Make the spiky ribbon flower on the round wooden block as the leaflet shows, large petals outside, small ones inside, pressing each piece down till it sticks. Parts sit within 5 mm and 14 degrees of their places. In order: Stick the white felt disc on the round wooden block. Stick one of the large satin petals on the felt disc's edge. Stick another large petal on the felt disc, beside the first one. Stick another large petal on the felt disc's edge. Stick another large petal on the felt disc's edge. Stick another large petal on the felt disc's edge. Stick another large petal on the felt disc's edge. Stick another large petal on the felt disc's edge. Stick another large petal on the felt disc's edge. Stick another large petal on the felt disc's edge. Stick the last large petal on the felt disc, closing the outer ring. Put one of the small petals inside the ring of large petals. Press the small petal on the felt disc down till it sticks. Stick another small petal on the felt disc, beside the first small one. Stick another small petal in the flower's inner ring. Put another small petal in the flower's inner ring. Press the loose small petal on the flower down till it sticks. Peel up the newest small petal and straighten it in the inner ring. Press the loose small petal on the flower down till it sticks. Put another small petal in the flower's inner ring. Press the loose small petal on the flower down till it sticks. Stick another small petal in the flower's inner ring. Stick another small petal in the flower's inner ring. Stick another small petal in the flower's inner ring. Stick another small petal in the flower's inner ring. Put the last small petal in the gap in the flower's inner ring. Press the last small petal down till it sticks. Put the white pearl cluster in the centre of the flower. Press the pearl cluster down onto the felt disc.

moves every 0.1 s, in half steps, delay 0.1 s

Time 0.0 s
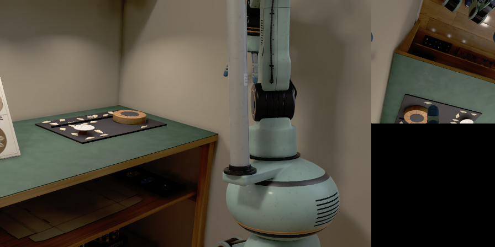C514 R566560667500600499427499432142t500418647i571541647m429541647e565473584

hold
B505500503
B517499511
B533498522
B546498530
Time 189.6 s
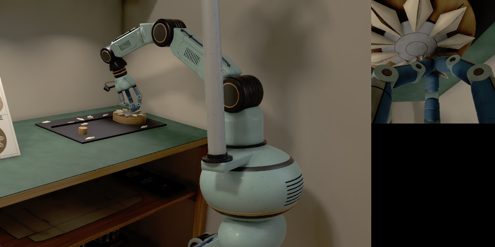C514 R456614730543590505563466570005t500492645i511504646m489505645e490527672

R500508500
R500508500m505499499
hold
hold
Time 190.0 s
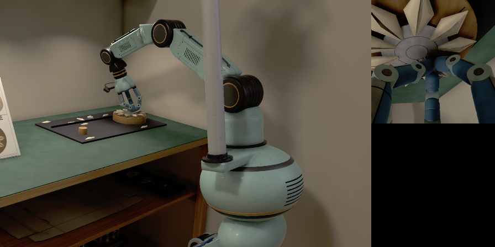C514 R456615730543590506563466570005t500492645i511504646m489505645e490528672

R500500500
hold
hold
hold
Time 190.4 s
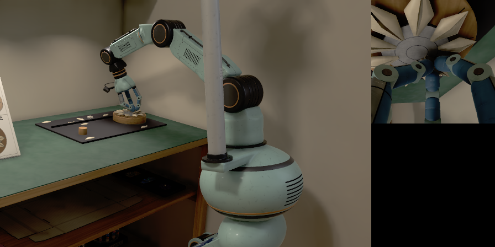C514 R456615730543590505563466570005t500492645i511504646m490505646e490528672

R500504500501500499500
R500506500502500496500t500498501i496501499m502500499
R500506500503500492500t500496502i499502500m500501500
R500504500504500490500t500493502i501504500m497502501
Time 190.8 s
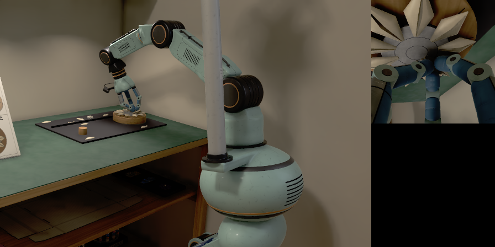C514 R456615730545589506562464570005t500492645i512504646m490505646e489528672

R500504500506500492500t500492502i502504500m497502501
R501502501506500492500t500489503i504505500m494504501
Rt500489503m494504501
Ri502501500m497502500
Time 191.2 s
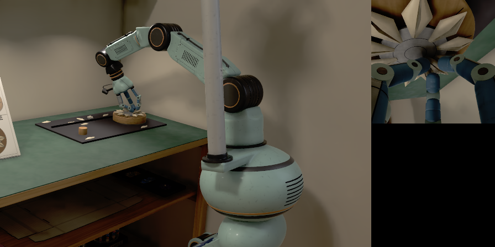C514 R456614730550586510560458568017t500485646i515509646m485509647e487531671

R503506500t500492502
Rt500494501i502501500m499501500
R500502500t500493501
R500498500
R499490499t500494502m499500500
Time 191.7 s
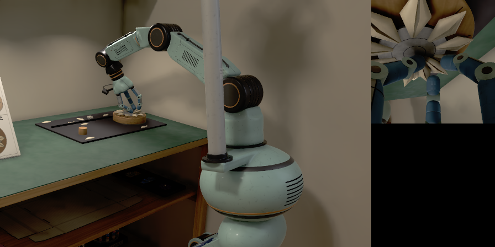C514 R456614730550586510559458568024t500479646i517510646m483510647e487531671

R497484497
R496474496501500499500t500501500
R499466493t500504499
R503466492
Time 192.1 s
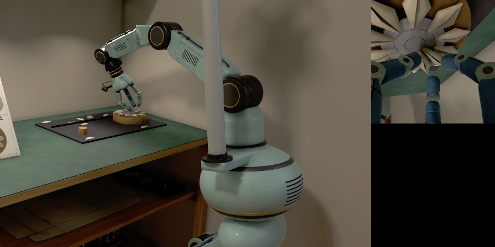C514 R455609729551586510559457568026t500477647i517510646m483510647e488529670

R504472490t500503499
R502482493
Rt500501500
hold
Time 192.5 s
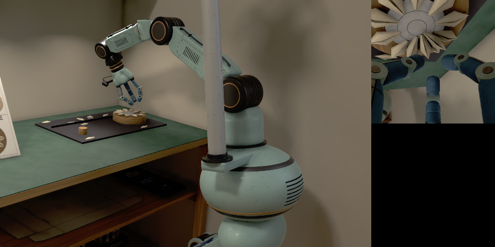C514 R456605727551586510559457568024t500480646i517510646m483510647e489525669

hold
R494500497494498506500t500503499i497498499m504497498
R485502490488494511500t500513494i483490491m518490490
R468502478483490517500t500505498i494497497m507496497
R453502465478486521500t500514493i483490489m517490489
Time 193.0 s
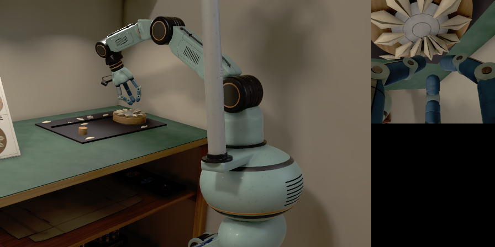C514 R453605726546589507559464572005t500487643i509505642m492504642e489525669

R435504452475482526500t500497502i502501502m497502502
R424506443474482528500t500508496i489494494m511494494
R417506438474480530500t500493504i507505505m493505505
R414506438475480532500t500503499i495498498m505498498
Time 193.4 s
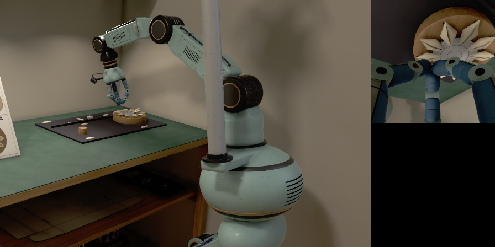C514 R438607714528596494553490584000t500491643i506503642m494502641e487525667

R414506438477480533500t500495503i505504504m495504504
R417508438477480533500i505504503m494504503
R425508444478480532500t500495503
R436508453481482532500
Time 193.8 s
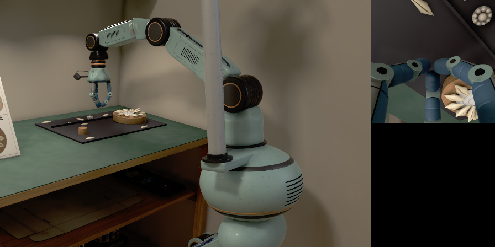C514 R419608701507598480539516591010t500486646i511507645m489506645e484528665

R457504469485486528500
R478502482490490521500
R490502493494496511500
hold
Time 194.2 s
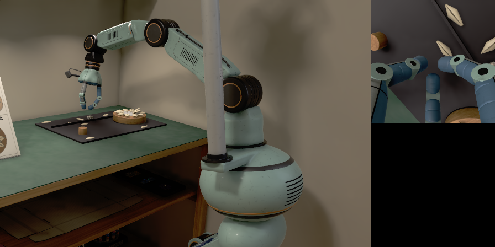C514 R411609695493596471527530592015t500484647i513508646m487508646e485527665

hold
hold
R500524500
R501548499500498500500
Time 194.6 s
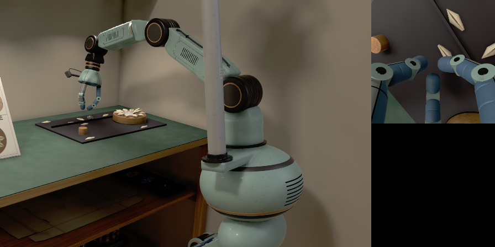C514 R411609694492595470526531591015t500484647i513508646m487508646e485527665

R501558499
R500556500500498500500
R500542500
R500528500
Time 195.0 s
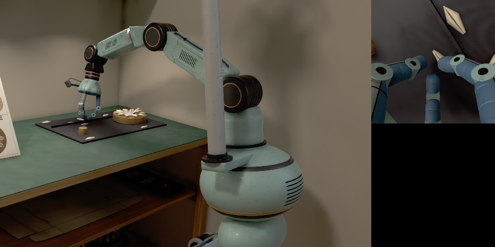C514 R411621694492595470525531592015t500484647i513508646m487508646e483533666

R500516500
R500512500
R500508500
Ri501500501m500501501
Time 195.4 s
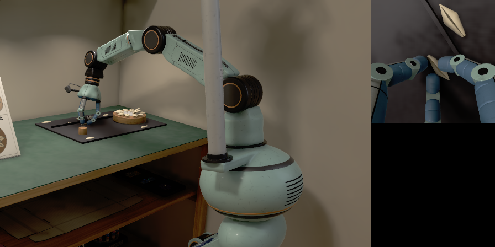C514 R411624694492595470525531592015t500484647i513507646m487507646e482534667

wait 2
Rt500505500i497499501m503499501
Rt500503499i498499499m503500499
Rt500505498i495498498m505498498
Rt500504498i494498497m506498497
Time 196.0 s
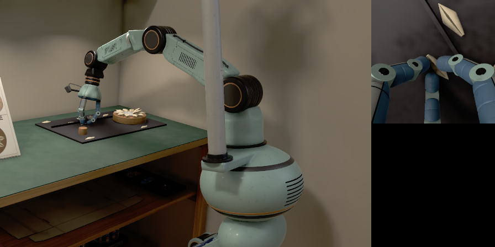C514 R411624694492595470525531592010t500487646i512506646m488506646e482534667

Ri495498498
Rm505499499
hold
hold
hold
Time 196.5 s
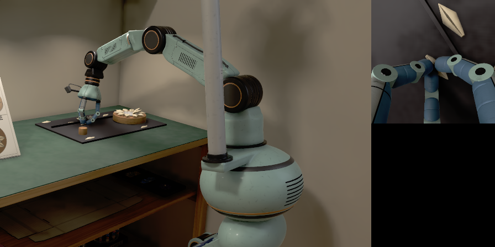C514 R411624694492595470525531592006t500491645i511505645m489504645e482534667

hold
hold
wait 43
R500494497
R501484499
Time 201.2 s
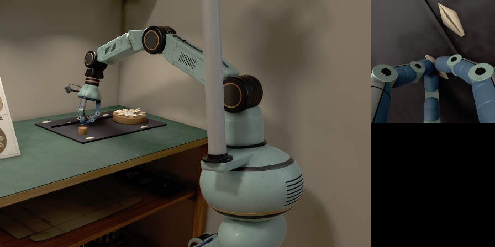C514 R411624694492595470525531592006t500491645i511505645m489504645e482533666

R504478504
R512474510501500499500
R529470525509498495500
R546466539517494489500
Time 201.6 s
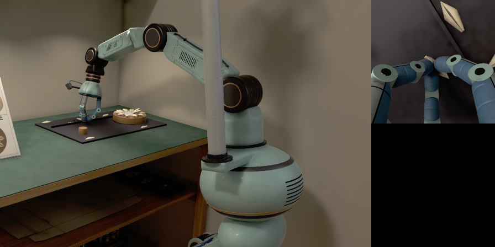C514 R412620695492595471525530592006t500491645i511504645m489504646e484531666

R561464555524492485500
R572468564527492482500
R578472567529490478500
R582474569530488477500
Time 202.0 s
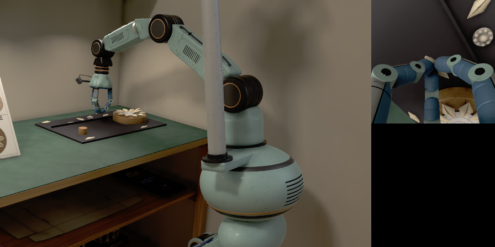C514 R427612709505599489521510597006t500491645i511504645m489504646e490520666

R582480571532488475500
R580484570533490474500
R572490564532490475500
R562498554529490475500
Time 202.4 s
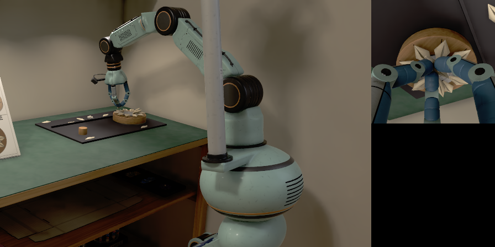C514 R445608724522597513513484598006t500491645i511504645m489504646e494515665

R543504536523492481500
R524508519517494486500
R510508507510498490500
hold
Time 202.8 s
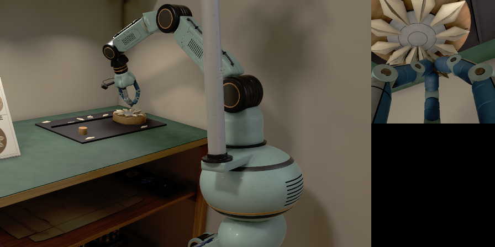C514 R453609732532590528505469595006t500491645i511504645m489504646e493515665

hold
hold
R500508500
R503518500
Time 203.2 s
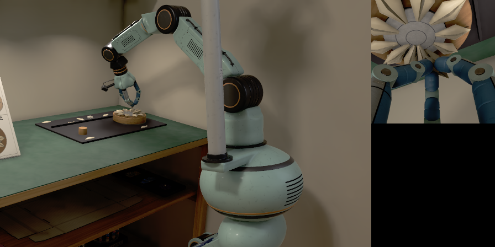C514 R454609732534590529505468595006t500491645i511504645m489504646e493515665

R503522500
R501520499
R500514500
R500512500
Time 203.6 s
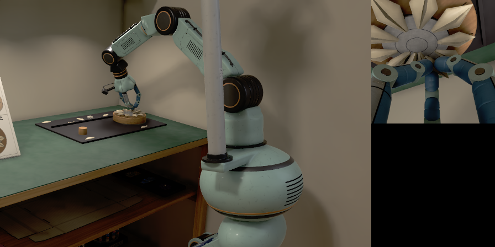C514 R454613732534590529504468595006t500491645i511504645m489504646e492516665

R500508500
R500508500
hold
hold
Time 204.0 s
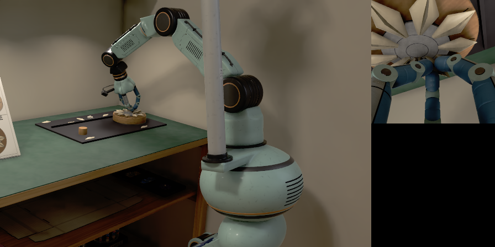C514 R454615732534590529504468595006t500491645i512504646m490505645e492517666

hold
R500500500
hold
hold
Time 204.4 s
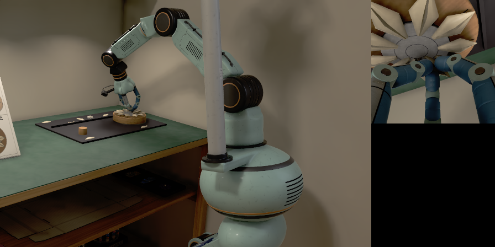C514 R453615732534590529504468595006t500491645i512504646m490505646e492517666

hold
R501502499503500500500
R501504499504500499500t500498501i497501500m501500500
R501506499507500496500t500497502i498502501m499501501
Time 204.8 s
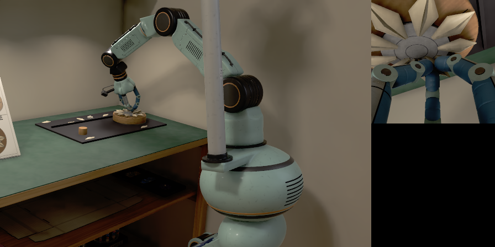C514 R454615732534589530504466594006t500491645i512504646m490505646e492517665

R501506499510500496500t500494502i501503501m497502501
R500504500510500496500t500493502i501503500m496503501
R501504501510500496500t500492502i501503500m496502501
Rt500492502i501502500m496502501
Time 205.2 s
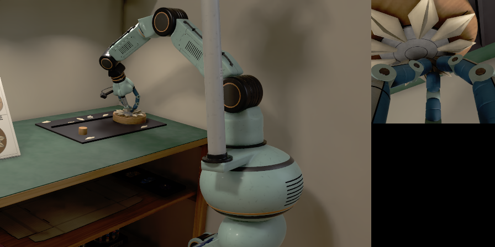C514 R453615732536586537503459591011t500489645i513507647m488507646e490517664

Rt500493503
R501504499t500492504
R501504499t500492504m500499500
R500500500t500491504m501499500
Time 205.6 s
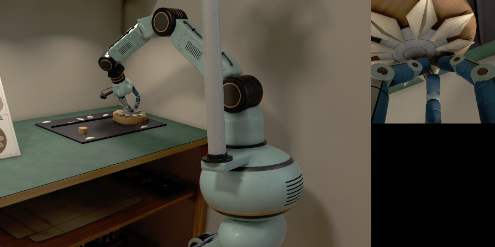C514 R453615732536585538503459591014t500488645i513508647m486508647e490517664

Rt500491504i500499500
Rt500491504
hold
Rt500489503i502501500m498501500
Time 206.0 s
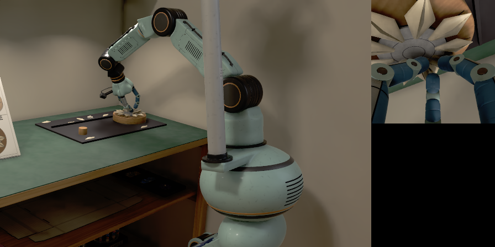C514 R453614732536585538503459591014t500486646i513507647m487507647e490517664

R504506499t500488503
R504508499
R506508497t500488503
Rt500485504i502502500m498502500
R504504499t500484504
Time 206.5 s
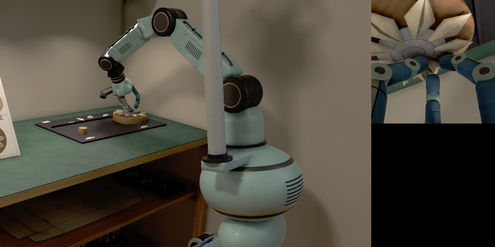C514 R453615732536585538503458591017t500485645i515508647m485508647e490517664

R504500496t500483504
R503494494t500484504
R503488494t500486504
R502480496t500492503
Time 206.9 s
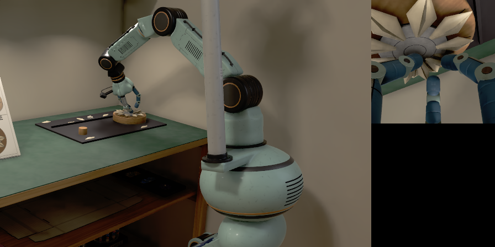C514 R453613732536585537503459591028t500473648i517510647m483510647e491516663

R503470497t500498501
R506466494t500507499
R509468495t500511497
R504480496t500510497
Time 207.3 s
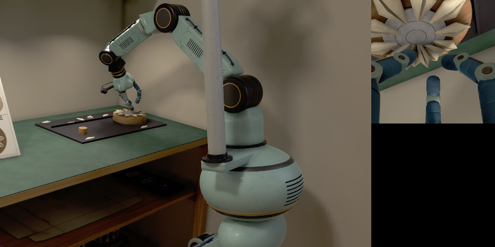C514 R454607730536585537503459591029t500472649i517510647m483510647e493512661

R501492499
hold
Rt500501500
Rt500497500i504502500m496502500
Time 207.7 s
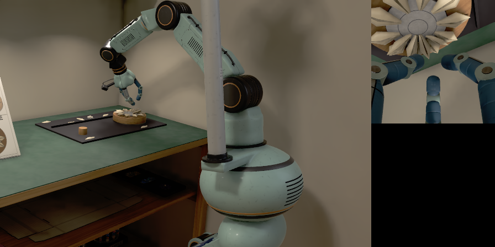C514 R455605730537585537503459591024t500479647i517510647m483510647e494511661

R500502503504502504500t500491500i509505500m491505500
R501504507510506513500t500491500
R502508514515512524500
R504512521522518534500
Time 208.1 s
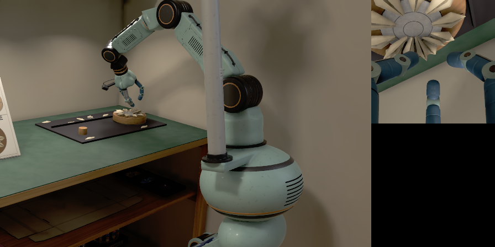C514 R455606731532586540509455589041t500471647i524514647m476514647e494510661

R505510520522516532500
R504506513515512524500
R500502506508506514500
hold
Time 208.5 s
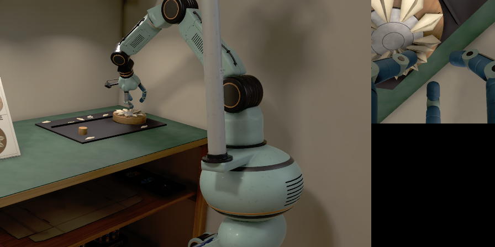C514 R455608735519585549529447580044t500470647i526515647m474515647e499505660

hold
hold
R500512500500482500500
R500520500500466500500
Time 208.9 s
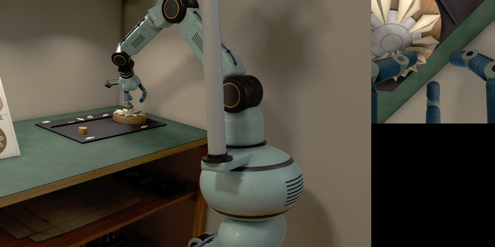C514 R455609735516585551525447581044t500470647i526515647m474515647e499504660

R500520500500476500500
R500516500
R499514499500498500500
R500510497
